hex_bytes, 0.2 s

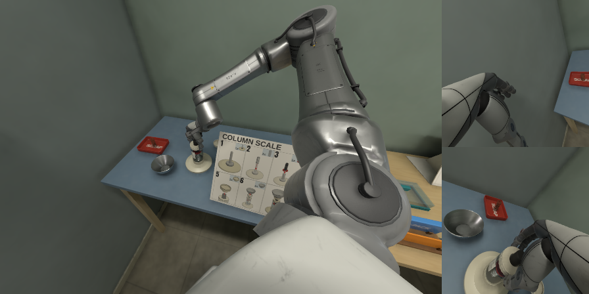R -116 473 505, 0 100 1, -61 -1 79, 54, tips 13 15 134, 26 84 136, 7 85 136, -11 44 71. L -532 140 240, 0 100 0, 64 0 -77, 104, tips 9 10 133, 25 -112 135, 6 -113 135, -11 -113 131. Base. Head -39 44. Camera 613, 0 70 72, 100 0 0

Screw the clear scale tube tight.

7FC8058027F97F1AC29F17F68128008017FC8018007CB7F68008007F2800800800800800800000800800800800800800800800800800800800800800800800800
